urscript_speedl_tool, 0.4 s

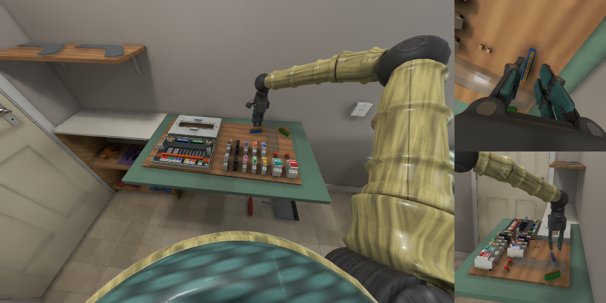R 180 536 768, 0 100 0, -8 0 100, 28. Base. Head -12 46. Camera 627, 0 72 69, 100 0 0

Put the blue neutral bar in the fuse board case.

speedl(in_tool([-0.001, -0.006, 0.019, 0.00, 0.00, 0.00]), a=5)
rq_move(191)
set_base([0.000, 0.000, 0.000])
set_head([0.00, 0.00])
